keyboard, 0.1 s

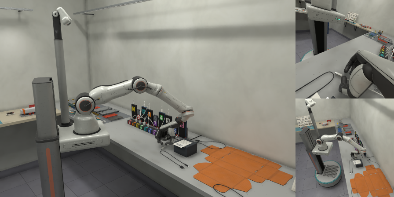R 113 732 1579, -14 95 -29, -89 1 46, 4, tips 25 48 154, 25 85 157, 9 62 105, -14 57 94, -31 55 85. Base. Camera 1538, 0 24 97, 100 1 0

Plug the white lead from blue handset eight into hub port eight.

> f1 w1 i1 j1 x1
